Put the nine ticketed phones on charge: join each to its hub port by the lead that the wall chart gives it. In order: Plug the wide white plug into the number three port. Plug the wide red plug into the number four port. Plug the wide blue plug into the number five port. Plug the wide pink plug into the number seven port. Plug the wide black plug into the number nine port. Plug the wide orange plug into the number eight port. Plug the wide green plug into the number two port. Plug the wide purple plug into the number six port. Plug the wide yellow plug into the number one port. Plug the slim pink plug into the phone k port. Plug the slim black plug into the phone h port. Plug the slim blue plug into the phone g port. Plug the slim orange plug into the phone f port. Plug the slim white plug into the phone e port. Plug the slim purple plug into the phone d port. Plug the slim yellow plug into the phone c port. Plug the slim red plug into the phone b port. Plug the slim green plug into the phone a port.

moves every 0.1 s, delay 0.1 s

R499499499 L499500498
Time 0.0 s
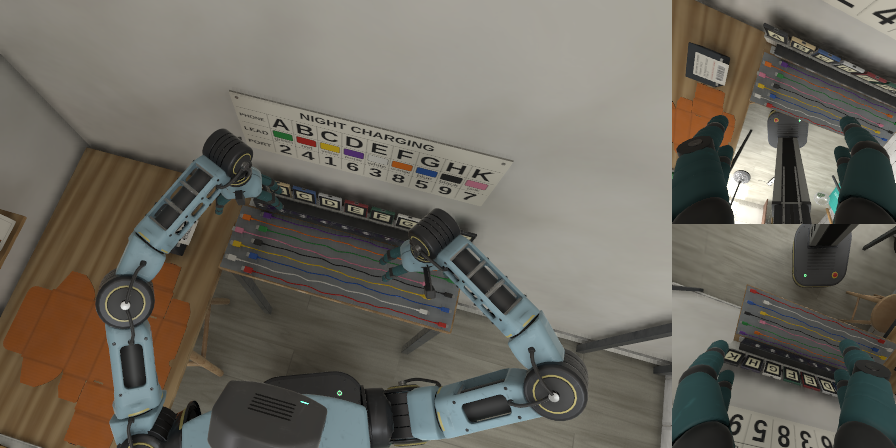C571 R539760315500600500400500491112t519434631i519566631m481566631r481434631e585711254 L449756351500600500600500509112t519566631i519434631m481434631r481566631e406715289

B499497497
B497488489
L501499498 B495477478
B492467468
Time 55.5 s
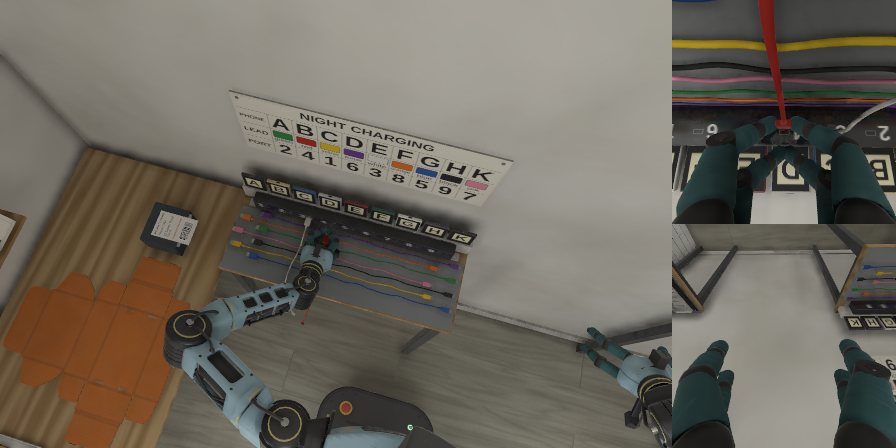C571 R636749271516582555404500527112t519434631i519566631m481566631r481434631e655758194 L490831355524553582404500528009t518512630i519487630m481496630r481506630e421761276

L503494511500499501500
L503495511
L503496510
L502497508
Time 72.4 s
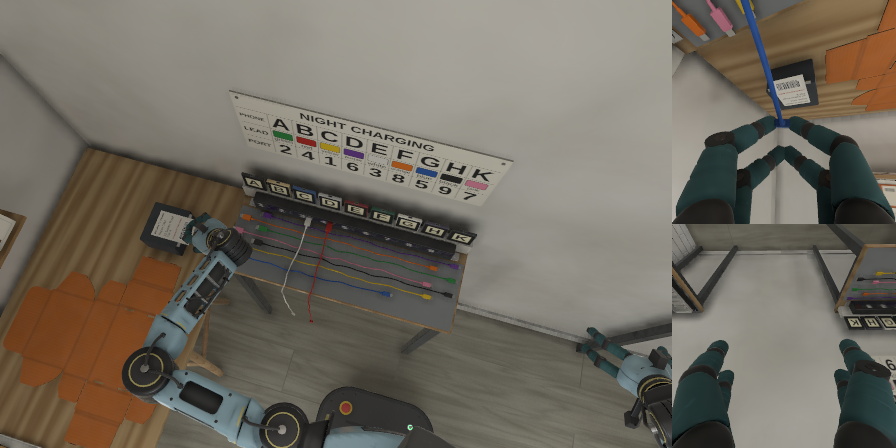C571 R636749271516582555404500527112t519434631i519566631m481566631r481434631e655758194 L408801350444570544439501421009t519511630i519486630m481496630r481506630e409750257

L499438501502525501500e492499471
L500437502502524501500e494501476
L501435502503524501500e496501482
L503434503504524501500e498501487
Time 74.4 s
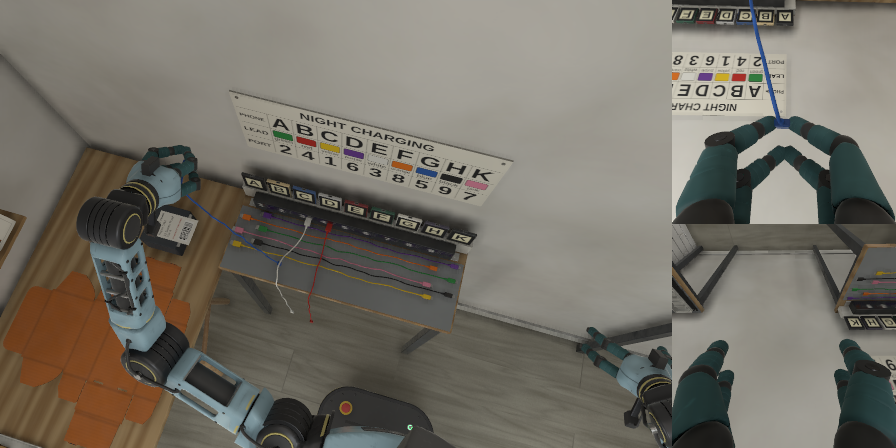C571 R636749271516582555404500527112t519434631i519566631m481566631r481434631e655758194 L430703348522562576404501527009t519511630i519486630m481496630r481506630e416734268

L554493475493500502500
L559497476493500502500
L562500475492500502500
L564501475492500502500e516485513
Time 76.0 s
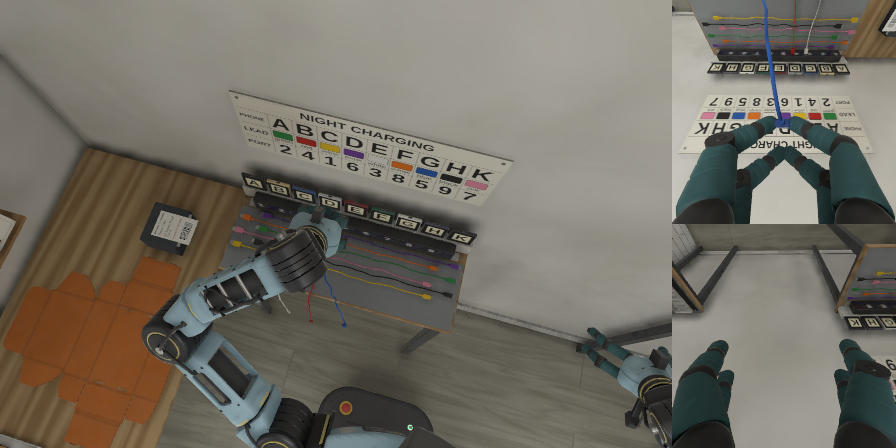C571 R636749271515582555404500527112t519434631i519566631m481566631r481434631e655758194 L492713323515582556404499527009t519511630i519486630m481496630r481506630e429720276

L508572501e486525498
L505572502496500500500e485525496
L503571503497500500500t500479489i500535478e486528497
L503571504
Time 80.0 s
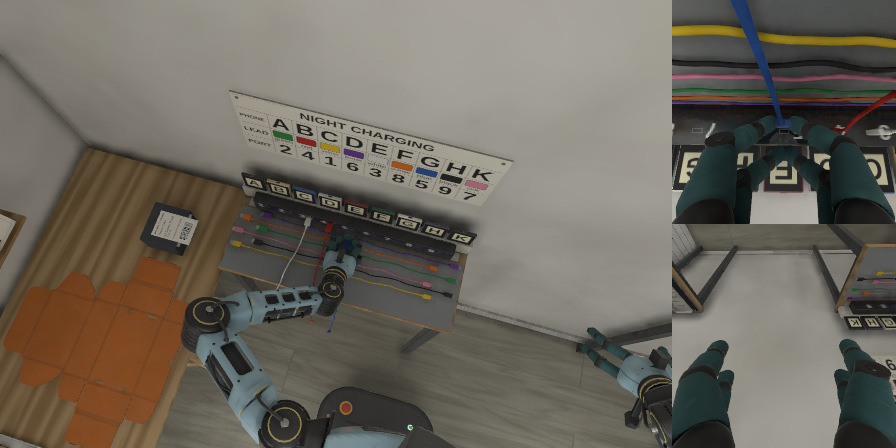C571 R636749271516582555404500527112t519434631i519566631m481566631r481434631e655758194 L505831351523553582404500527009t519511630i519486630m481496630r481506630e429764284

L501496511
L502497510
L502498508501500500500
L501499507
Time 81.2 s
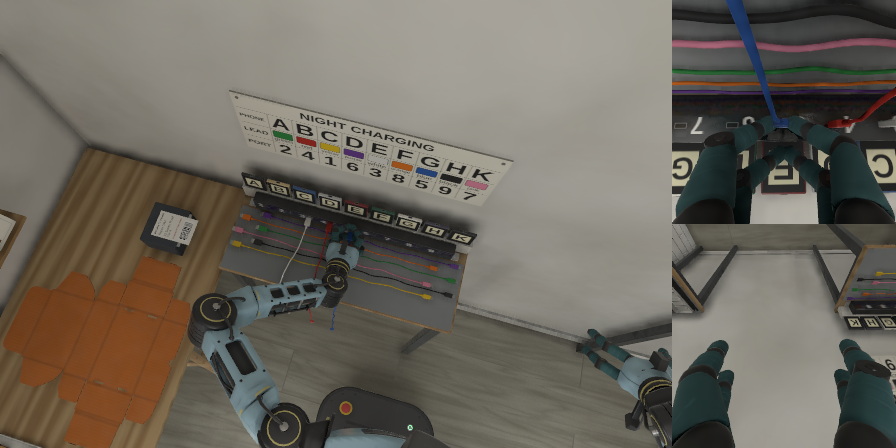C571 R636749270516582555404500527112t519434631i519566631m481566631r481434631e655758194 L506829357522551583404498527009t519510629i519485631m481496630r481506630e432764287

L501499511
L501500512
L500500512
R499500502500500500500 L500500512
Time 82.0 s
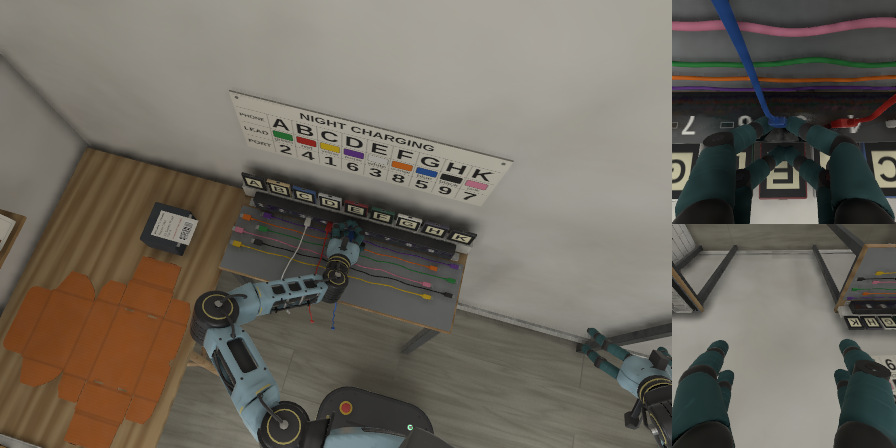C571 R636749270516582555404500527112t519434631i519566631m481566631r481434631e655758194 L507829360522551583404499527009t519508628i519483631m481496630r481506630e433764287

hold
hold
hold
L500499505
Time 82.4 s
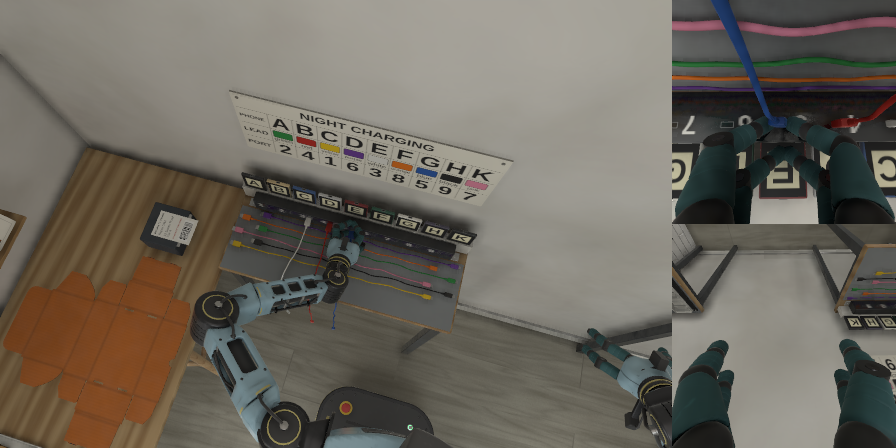C571 R636749270516582555404500527112t519434631i519566631m481566631r481434631e655758194 L507829360522551583404499527009t519508628i519483631m481496630r481506630e433764287

hold
L501499506
L501499507
hold
L501499508
L502499509
hold
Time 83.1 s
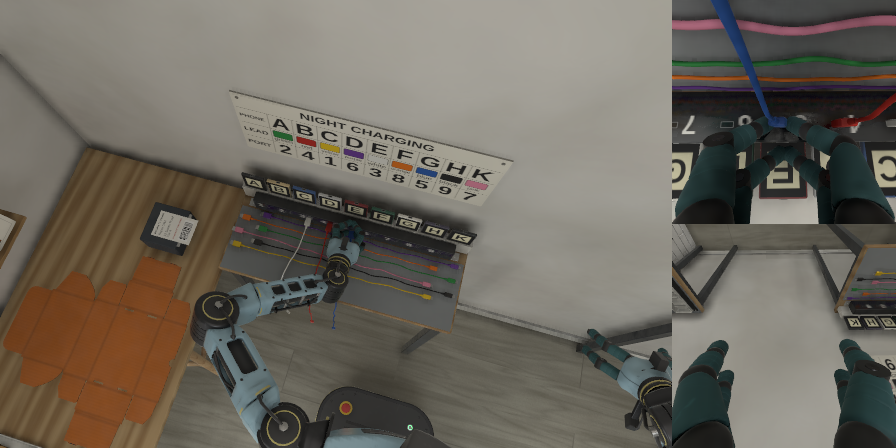C571 R636749270515582555404500527112t519434631i519566631m481566631r481434631e655758194 L507829360522551583404498527009t519508628i519483631m481496630r481506630e434764287

L502499510
hold
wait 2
L501500508
L500499506
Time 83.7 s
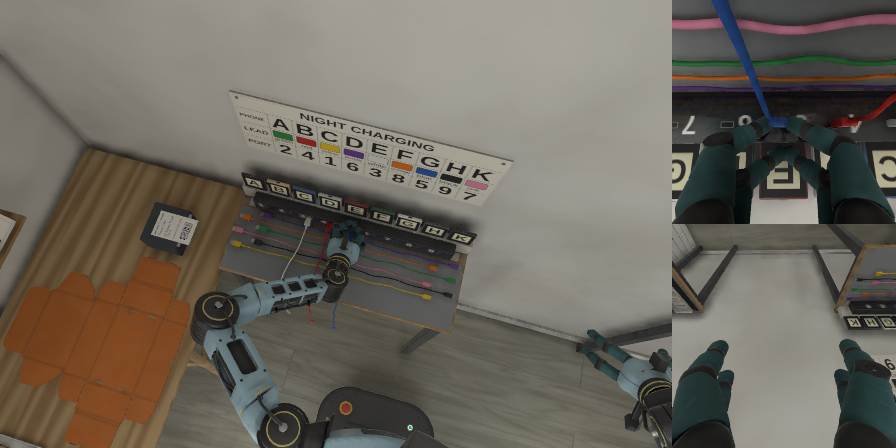C571 R636749270516582555404500527112t519434631i519566631m481566631r481434631e655758194 L507829360523551583404498527009t519508628i519483631m481496630r481506630e434764288

L500500503
L499500501
L498500501
hold
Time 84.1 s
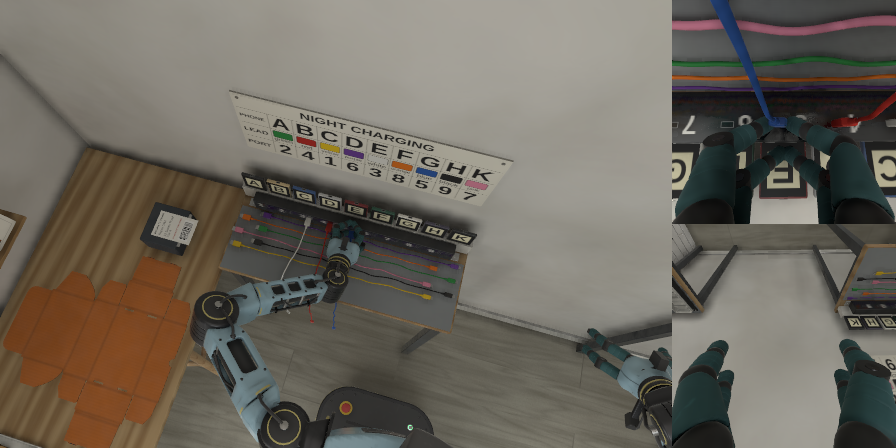C571 R636749270516582555404500527112t519434631i519566631m481566631r481434631e655758194 L507829360523551583404498527009t519508628i519483631m481496630r481506630e433764287

L498499502
hold
hold
L498500502t499483492i500534481m500529480r500472481
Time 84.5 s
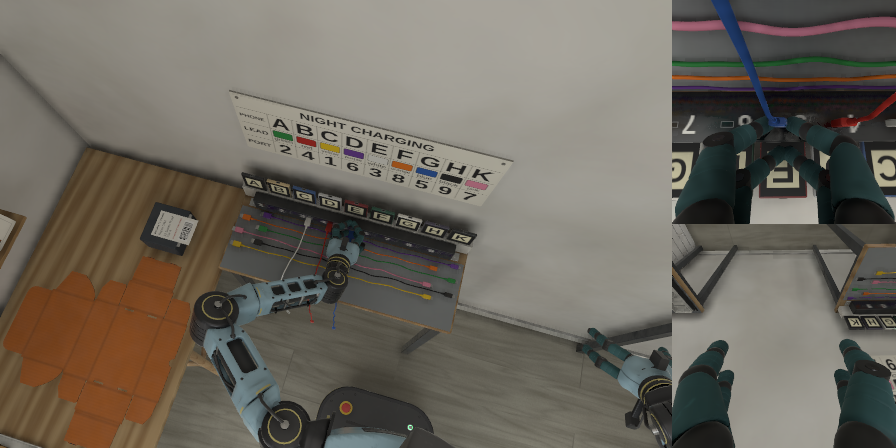C571 R636749270515582555404500527112t519434631i519566631m481566631r481434631e655759194 L507829360523550583404499527009t519509628i519483631m481496630r481506630e433764287

Lt499489496i500526488m500522487r500479488
Lt500492498i500521491m500517491r500484492
Lt500494498i500517493m500513493r500488493
L498500501t500496499i500514495m500510495r500490495
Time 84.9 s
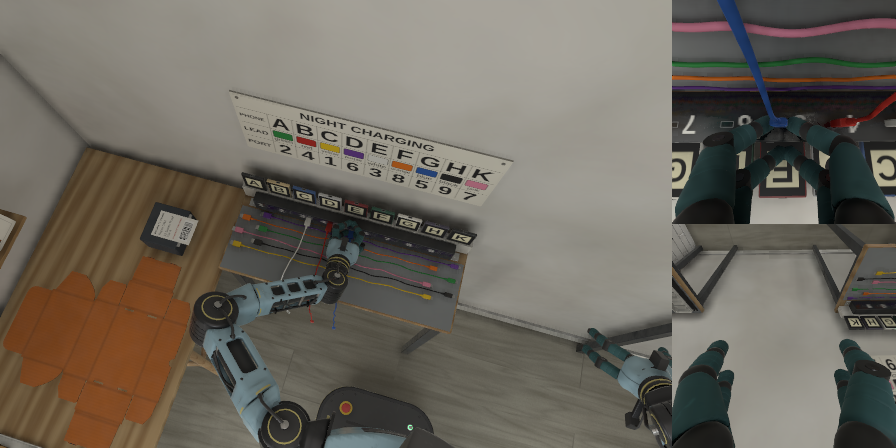C571 R636749270515582555404500527112t519434631i519566631m481566631r481434631e655759194 L506829359523550583404499527010t519509629i519483631m481496630r481506630e433764287

L498500500t500496499i500512496m500508496r500492496
L497500498t500497499i500510497m500507497r500493497
L497500496t500498499i500509497m500506497r500494497
L497500494t500498499i500508498m500505498r500495498
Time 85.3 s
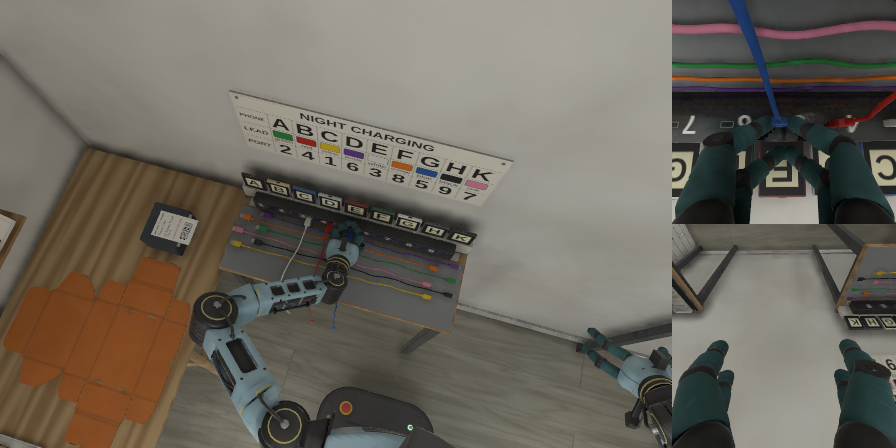C571 R636749271515582555404500527112t519434631i519566631m481566631r481434631e655759194 L506829359523550584404498527011t519510630i519483631m481495630r481507630e433764287

L497500493i500507498r500496498
L497499493i500506498m500504498
L498499493t500497499
L498499495i499505498
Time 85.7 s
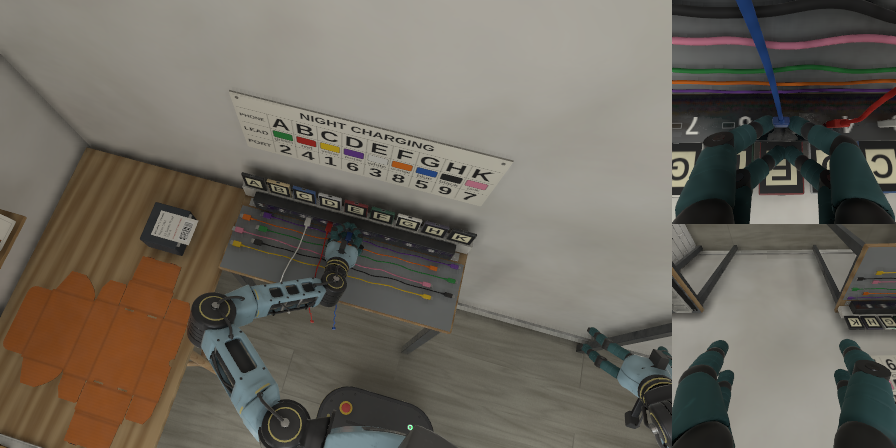C571 R636749271515582555404500527112t519434631i519566631m481566631r481434631e655759194 L505829358522550584404498527012t519512630i519483631m481495630r481507630e432764286

Li499505499r500496499
Li499505499
Lt500498500i499505499
Li499505499m500504499
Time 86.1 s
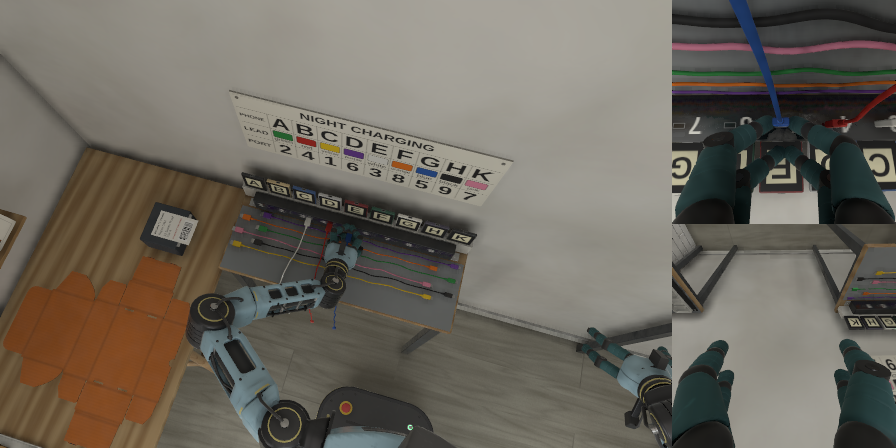C571 R636749271515582555404500527112t519434631i519566631m481566631r481434631e655759194 L505829357522550584404498527013t519511630i519483632m481495630r481508631e431764286

Lt500497499i499505498
Li499505499
hold
Lt500495498i499507498m500506497r500494497
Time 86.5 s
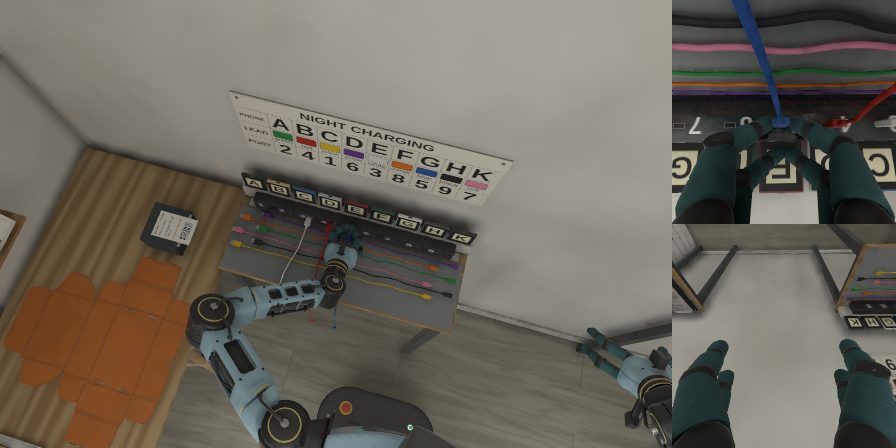C571 R636749271515582555404500527112t519434631i519566631m481566631r481434631e655759194 L505829357522550584404498527013t519511630i519483632m481495631r481508631e431764285

L500499499t500489495i499519492m500517491r500484491
Lt500481490i499531484m500528481r500472482
L501499499t500478487i499536478m500532476r500468477
Lt500478487i499536478
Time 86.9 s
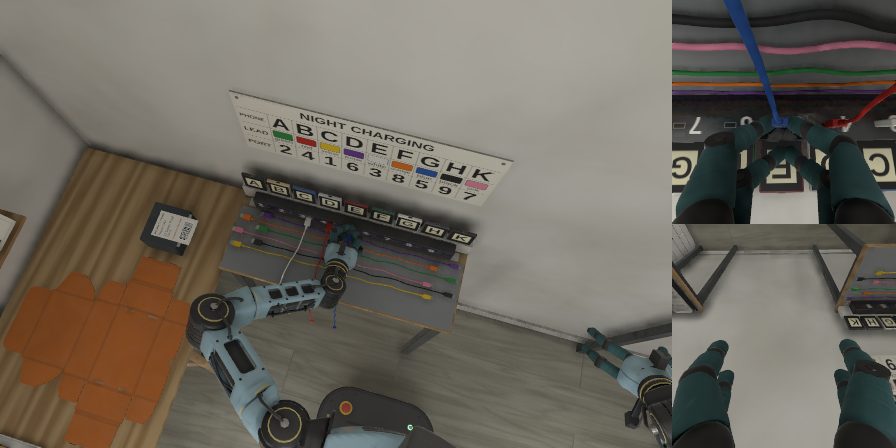C571 R636749271515582555404500527112t519434631i519566631m481566631r481434631e655759194 L505829357522550584404498527010t519510629i519484631m481496630r481506630e431764286

L500499499i499536478
Li499536478
Li499536478
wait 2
L499499499501501500500
L499499499501502499500
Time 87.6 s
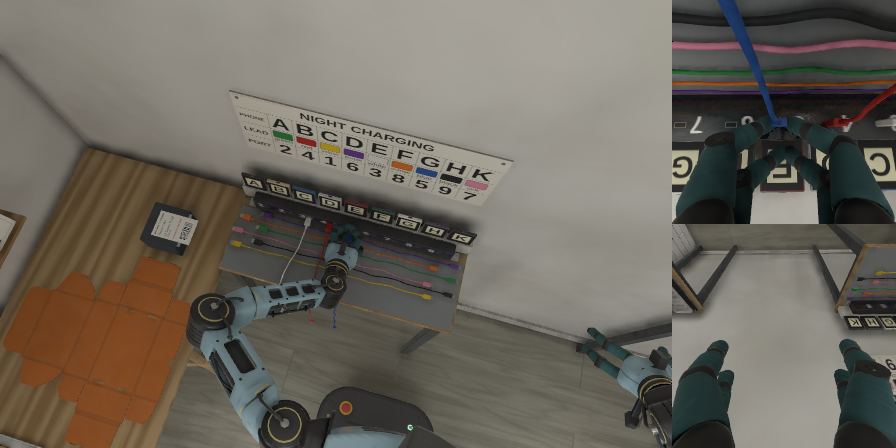C571 R636749271515582555404500527112t519434631i519566631m481566631r481434631e655759194 L505829357522550584404498527009t519509628i519484631m481496630r481506630e431764286

L498499500501503498500
L498499501501504498500
L499499502
L500499503501502499500
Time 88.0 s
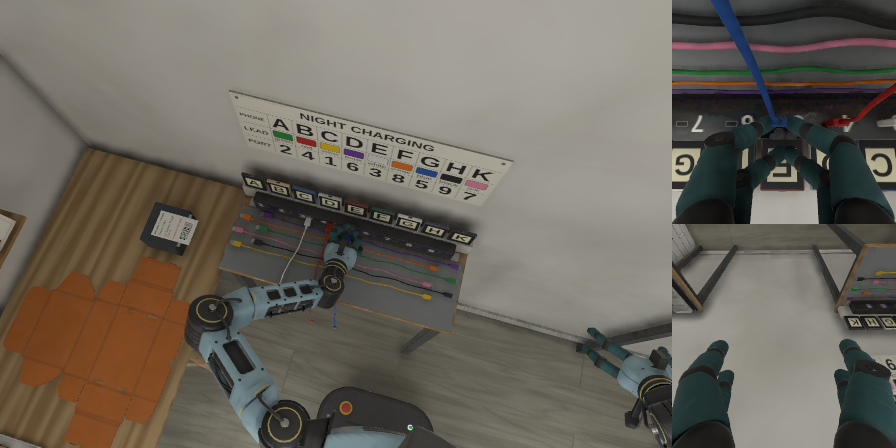C571 R636749271515582555404500527112t519434631i519566631m481566631r481434631e655759194 L505829357525549584404499529009t519509628i519484631m481496630r481506630e430764285

L500500504
L501500504
L501499504
L501499504
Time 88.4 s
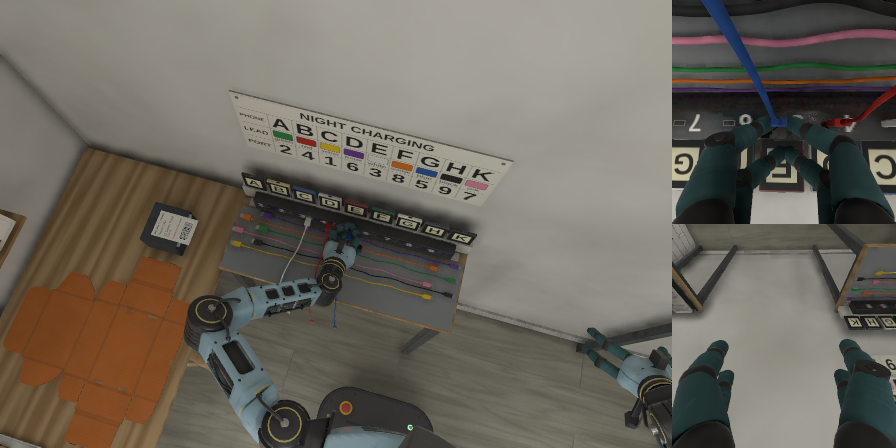C571 R636749271515582555404500527112t519434631i519566631m481566631r481434631e655759194 L505829358527548584405500531009t519509628i519484631m481496630r481506630e430764285

L501499505e504497504
L502499506
L501499506t500481489i499537477
L501499507t499481490i499537477
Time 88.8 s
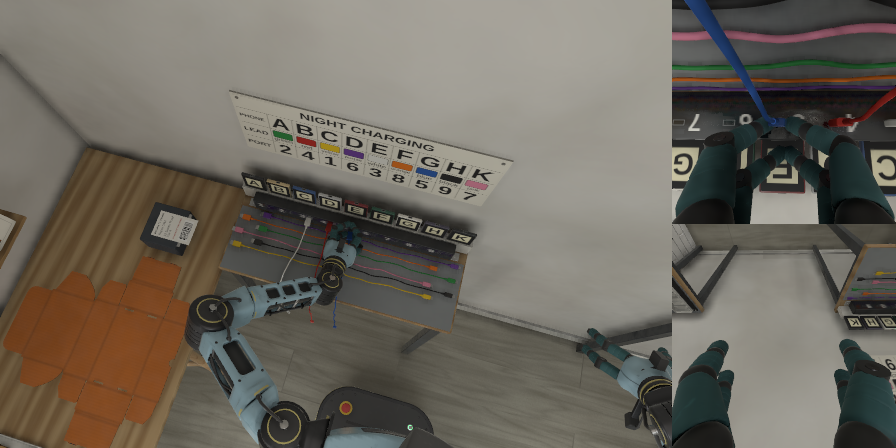C571 R636749270516582555404500527112t519434631i519566631m481566631r481434631e655759194 L506829359527548583405500531009t519508627i519483632m481496630r481506630e431764285

L501499507
L501499507t499483491i499538477
L501499508
L501499509
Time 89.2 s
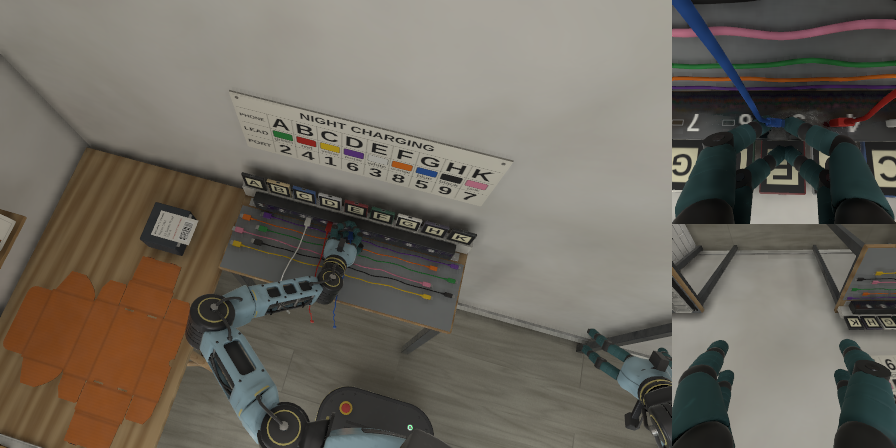C571 R636749270515582555404500527112t519434631i519566631m481566631r481434631e655759194 L506829359527549583405500531009t519507627i519482632m481496630r481506630e431763286

L501499509
L502499510t500485493i499539476
hold
L501499510
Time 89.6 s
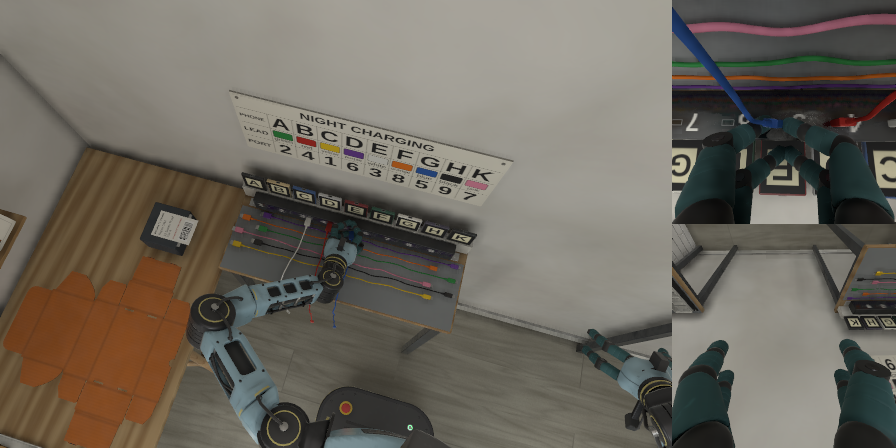C571 R636749270516582555404500527112t519434631i519566631m481566631r481434631e655759194 L506829360527549583405500531008t519505625i519481632m481496630r481506630e432763286

hold
L501500510
hold
hold
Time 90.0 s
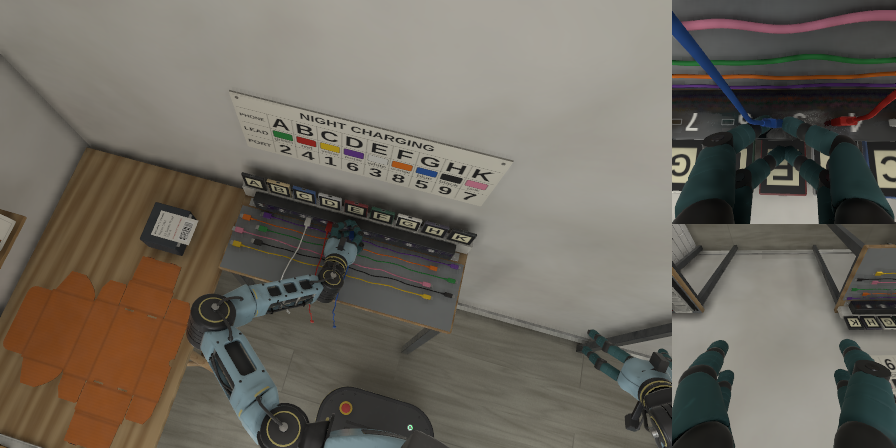C571 R636749270516582555404500527112t519434631i519566631m481566631r481434631e655759194 L506829360527549583405500531008t520505625i519481632m481496630r481506630e432763286

hold
L500500507t498488495i500537479m500529479r500471480
L500500505t499493499i500529486m500521487r500478488
L499500502t499496500i500524489m500517490r500483491
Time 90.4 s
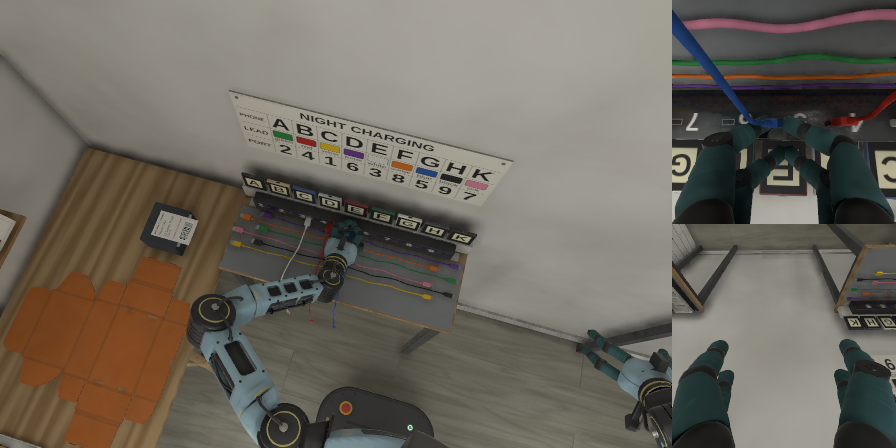C571 R636749270516582555404500527112t519434631i519566631m481566631r481434631e655759194 L506829360527549583405500531008t520505625i519481632m481496630r481506630e432763286

L499500500501499500500t499498501i500520492m500513493r500487493
L498500500500499500500t499499501i500516494m500510495r500490495
L499500501498498501500t499499501i500514495m500508496r500492496
L500500502497498501500t500499501i500511497m500507497r500493497
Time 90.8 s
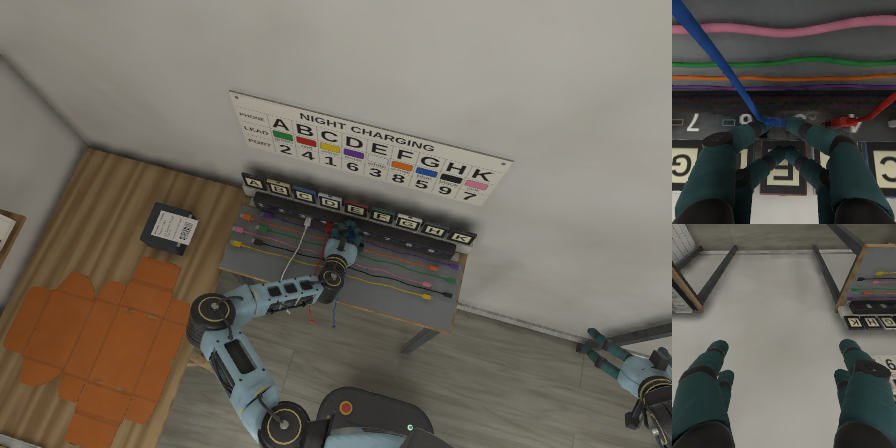C571 R636749270515582555404500527112t519434631i519566631m481566631r481434631e655759194 L506829359527549583405500531011t519508628i519482632m481496630r481507630e432764286

L500499502497497501500t500498500i500508497m500506497r500494497
Li500507498m500505498r500495498
Lt500498499
Li499506499m500504498r500495498
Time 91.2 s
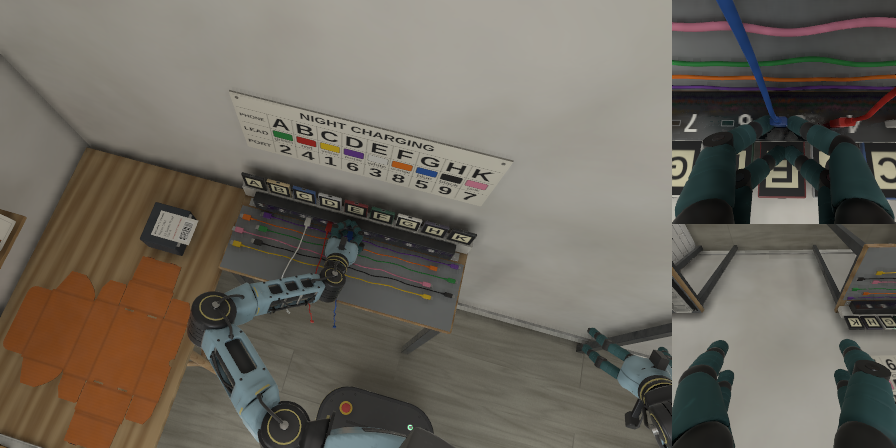C571 R636749271515582555404500527112t519434631i519566631m481566631r481434631e655759194 L506829359524552582404500528012t519510630i519482631m481495630r481507630e432763287

L499500501500499500500r500496498
Lt500498500
Lm500504498
Lr500496499
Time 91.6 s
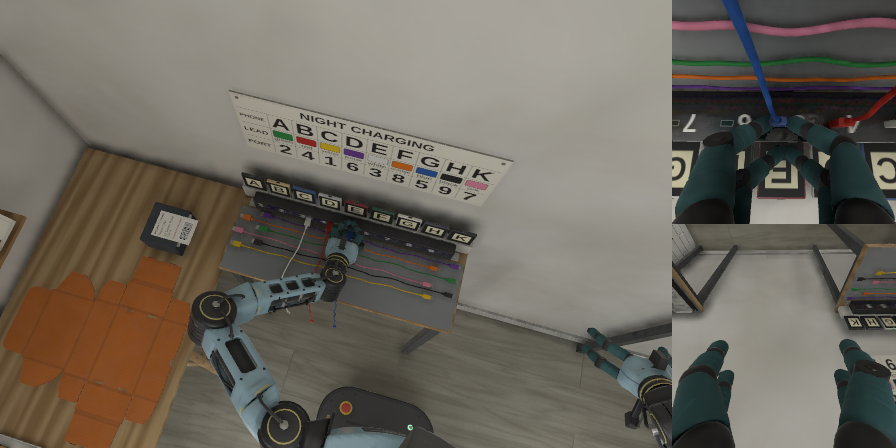C571 R636749270515582555404500527112t519434631i519566631m481566631r481434631e655759194 L506829359524553582404500528012t519510629i519482632m481495630r481508630e432763287

hold
hold
L499499501500501500500t500491495i499513495m500512494r500488494
L499499501500503500500t500483491i499525489m500523486r500476486
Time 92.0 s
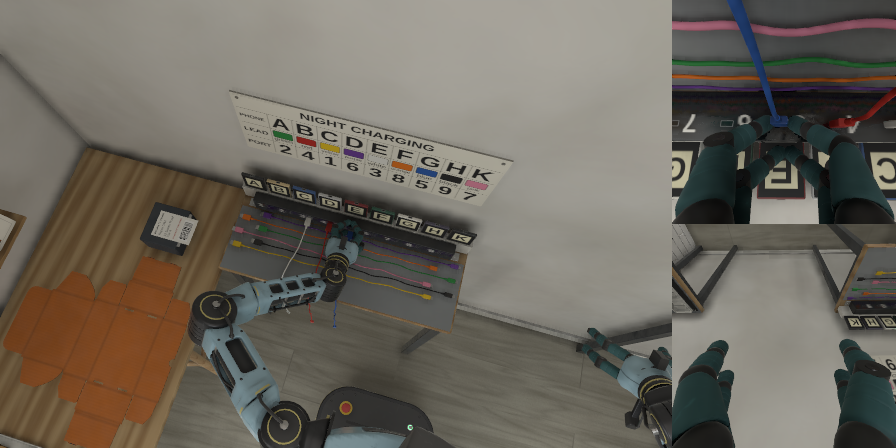C571 R636749270515582555404500527112t519434631i519566631m481566631r481434631e655759194 L506829359523553582404500528012t519511630i519482632m481495630r481508631e432763287

L499499501500504500500t500477485i499535480m500532476r500467476
L500500501500505500500i499536480m500532476
L500500501501505500500t499479487
Lt499481489i499536479r500469477
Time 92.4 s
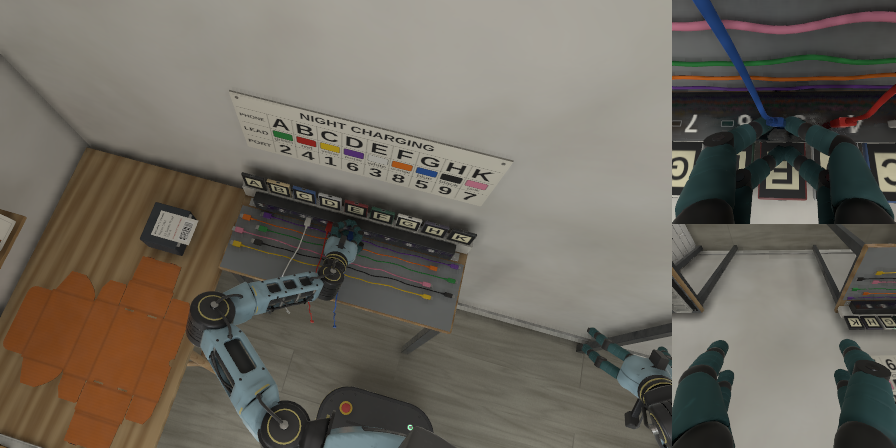C571 R636749271515582555404500527112t519434631i519566631m481566631r481434631e655759195 L506829360527553580405500532009t519507627i519482632m481496630r481506630e432762286

L500499501i499537479
L500499502500501500500
L501499503
L501499505
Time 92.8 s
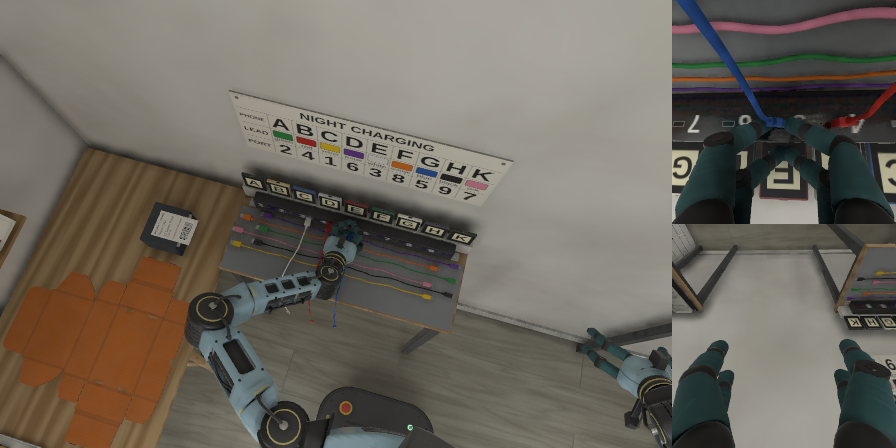C571 R636749270515582555404500527112t519434631i519566631m481566631r481434631e655759195 L506829360529553580406500534009t519507627i519482632m481496630r481506630e431762286

hold
L501499506t500481489i499537479
Li499537479
Li499537479
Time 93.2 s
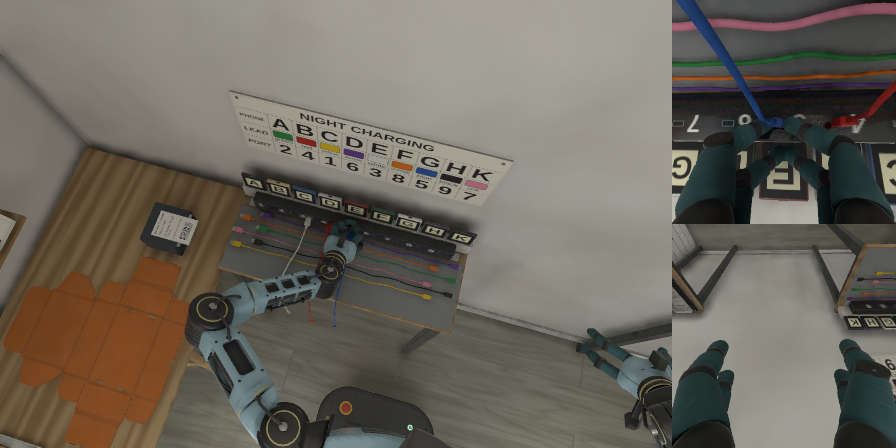C571 R636749270515582555404500527112t519434631i519566631m481566631r481434631e655759194 L506829360529553580406500534009t519507627i519482632m481496630r481506630e431762286

L501500505i499537479
Li498536479
Li498536479
R500500501 Li498536479
Lt500483490i498533483m500529479r500471480
L501500504501498500500t500488494i498525490m500521487r500479488
L501500502501497500500t500491496i498518493m500516491r500484491
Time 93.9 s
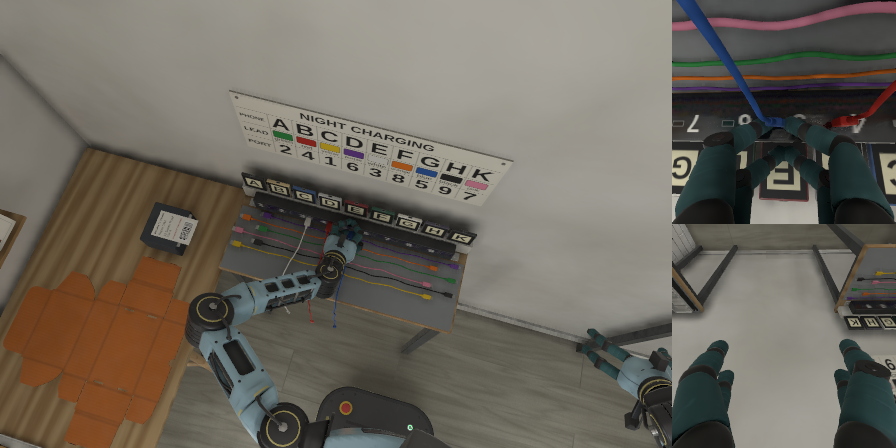C571 R636749270516582555404500527112t519434631i519566631m481566631r481434631e655758194 L506829360529553579406500535009t519507627i519482632m481496630r481506630e431762286

L501500501501495500500t499494498i498514495m500512494r500488494
L500500500501494500500t499496500i499512497m500509496r500491496
L500500499501495499500t499498500i499510497m500507497r500493497
L500500500501496499500t500499501i499508498m500506498r500495498
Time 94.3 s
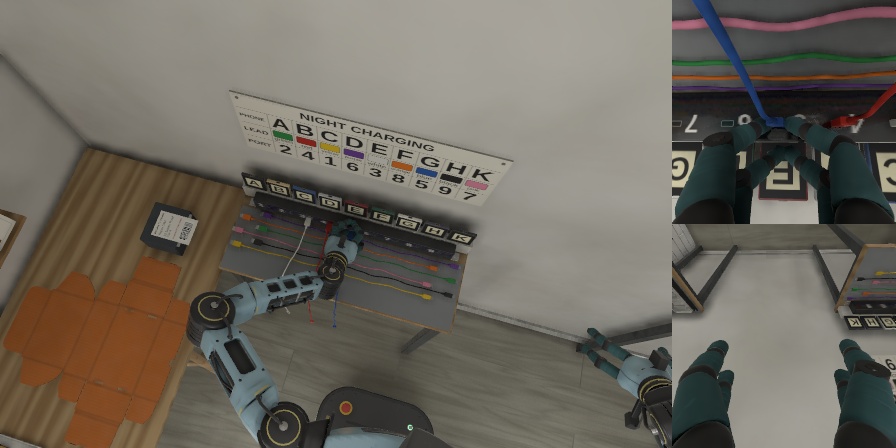C571 R636749270516582555404500527112t519434631i519566631m481566631r481434631e655758194 L506829360527553580405500532010t519508628i519482632m481496630r481507630e432762287

L500500500t500499500i499507498m500505498r500496498
Lt500499500i499507498m500504498
Lt500499500i499506498m500503498r500497499
hold
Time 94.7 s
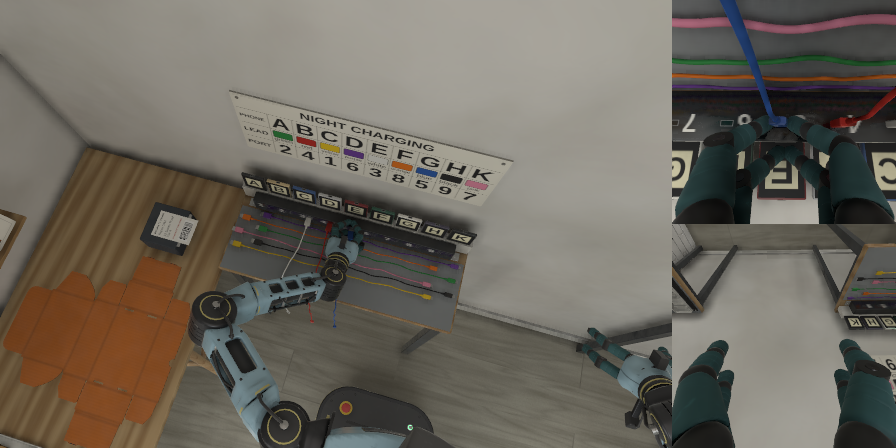C571 R636749271515582555404500527112t519434631i519566631m481566631r481434631e655758194 L506829360524553582404500528012t519510630i519482632m481495631r481508630e432763287

Lt500499500m500503499r500497499
Lt500499500i500505499
Lm500503499
Lt500499500r500498499
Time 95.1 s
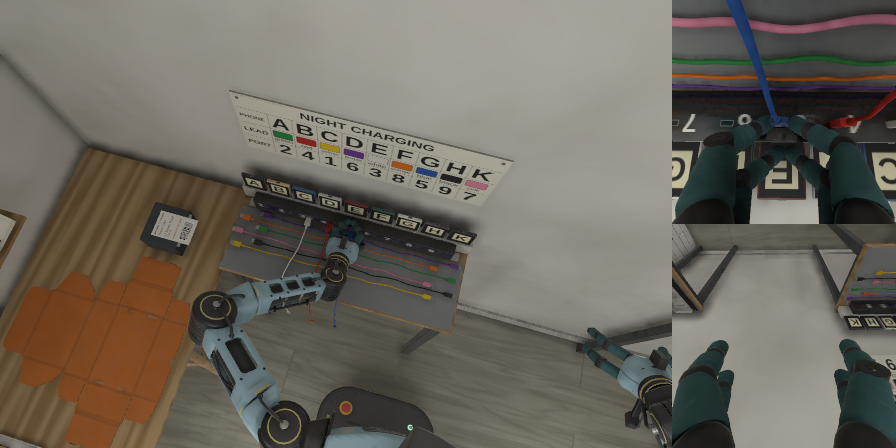C571 R636749271515582555404500527112t519434631i519566631m481566631r481434631e655759194 L506829360524553582404500528013t519511630i519482632m481495631r481508631e432763287

Li500504499m500502499
hold
Li500505498m500503498r500497498
L500499500t500498499m500504498r500496498
L501499499
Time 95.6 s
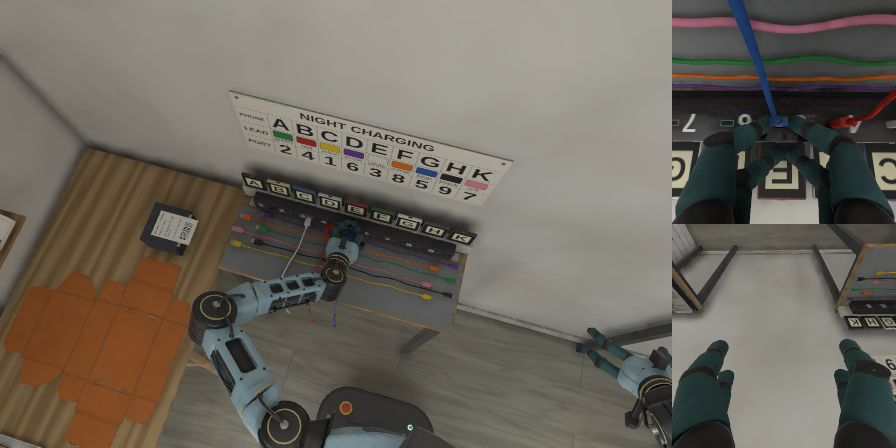C571 R636749271515582555404500527112t519434631i519566631m481566631r481434631e655759194 L506829360524553582404500528013t519512630i519483632m481494631r481508631e432763287

L502500498t500497499r500496499
L503500498
hold
hold
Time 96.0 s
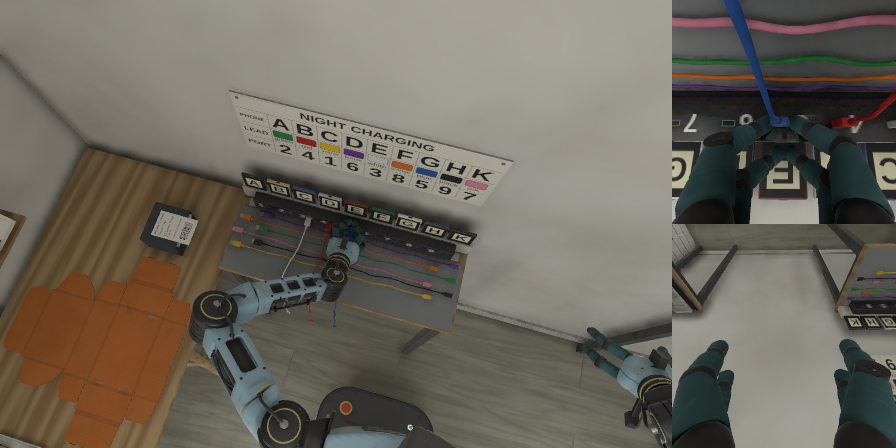C571 R636749271515582555404500527112t519434631i519566631m481566631r481434631e655759194 L507829360523552582404500528013t519512630i519483631m481495630r481508630e433763287

L500499499
L499499499
L497499500
L496500500
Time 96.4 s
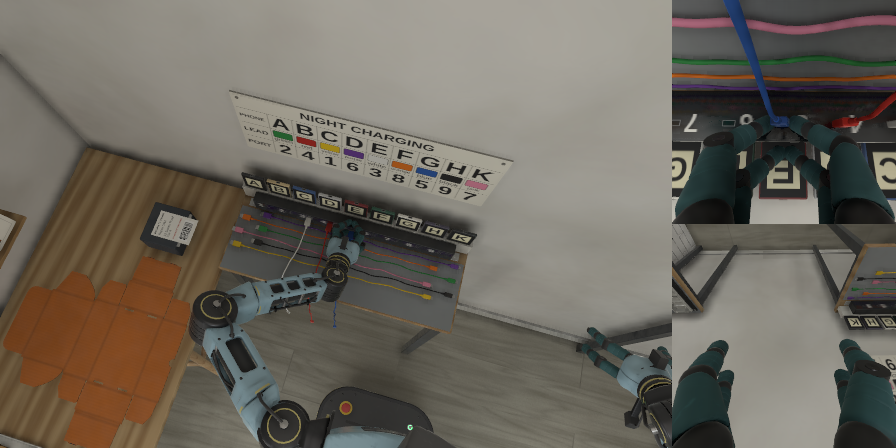C571 R636749271515582555404500527112t519434631i519566631m481566631r481434631e655759195 L507829360523552582404500527013t519512630i519483631m481495630r481508631e433763287

L495500500
L495500500
L495499500
hold
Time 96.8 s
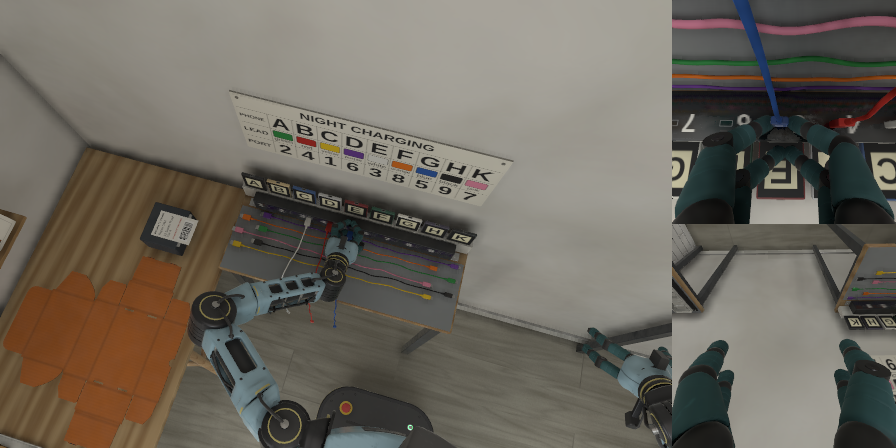C571 R636749271515582555404500527112t519434631i519566631m481566631r481434631e655759194 L506829360524552582404500528013t519511630i519482631m481495630r481508631e432763287

L498499500
L500500500
L501500499
L502500499
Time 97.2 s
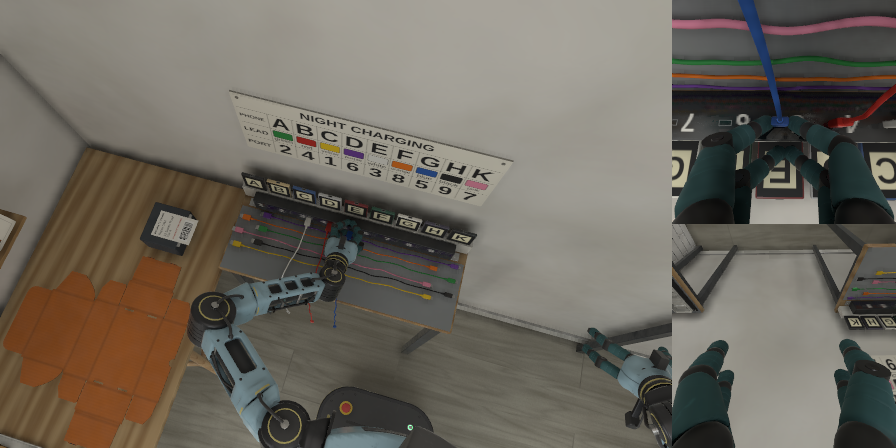C571 R636749271515582555404500527112t519434631i519566631m481566631r481434631e655759194 L506829360524552582404500528013t519511630i519482631m481495630r481508631e432763286

L502500499
L502500499
hold
hold
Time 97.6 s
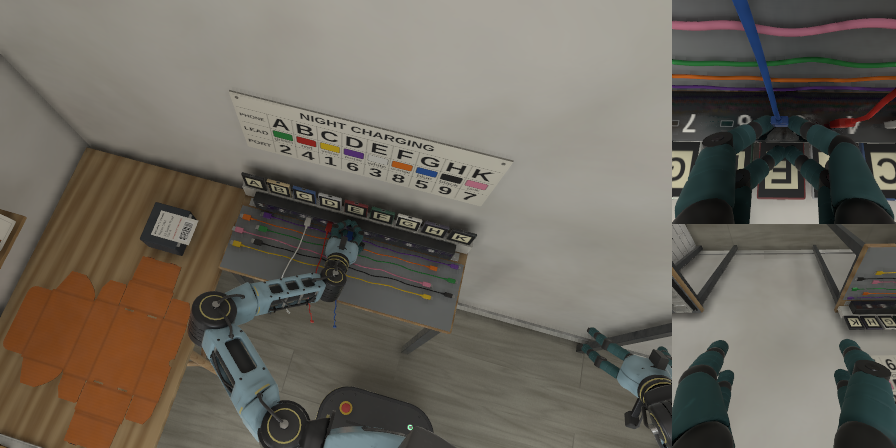C571 R636749271515582555404500527112t519434631i519566631m481566631r481434631e655759195 L506829360524552582404500528013t519511630i519482631m481495630r481508631e432763287

hold
L500499500
L499499501
L498499501
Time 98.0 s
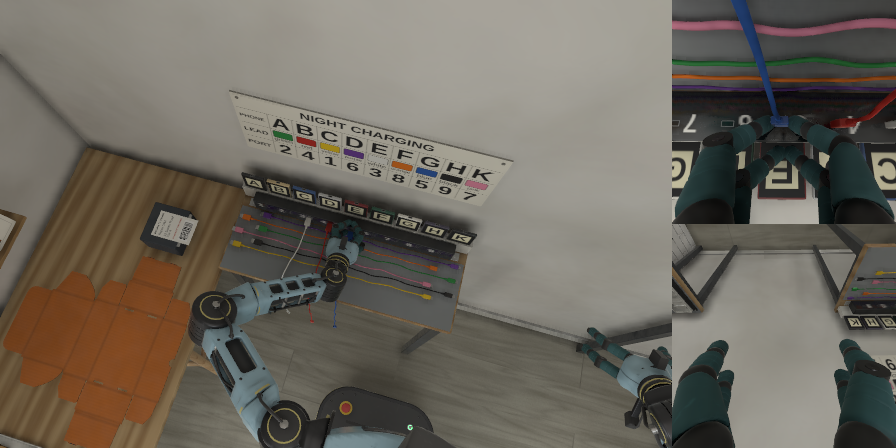C571 R636749271515582555404500527112t519434631i519566631m481566631r481434631e655759195 L506829359523552582404500528013t519511630i519483631m481495630r481508631e432763287

L497499501
L497499501
L496500502
hold
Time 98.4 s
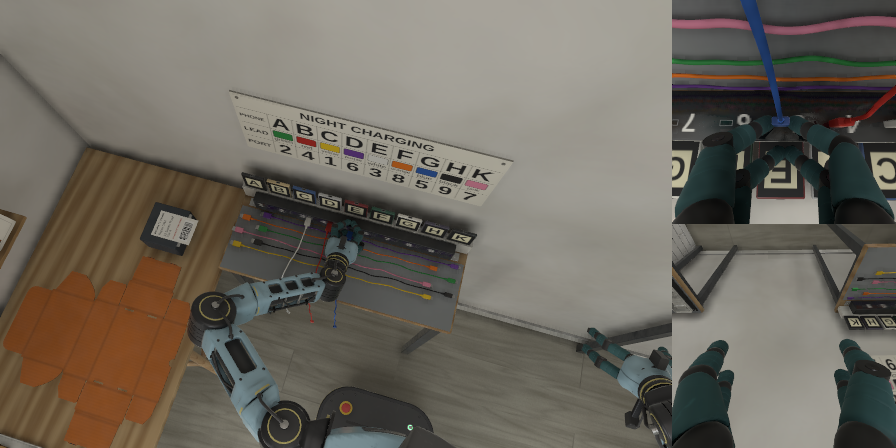C571 R636749271515582555404500527112t519434631i519566631m481566631r481434631e655759194 L506829360524553582404500528013t519511630i519482631m481495630r481508631e432763286

L496500501
hold
hold
hold
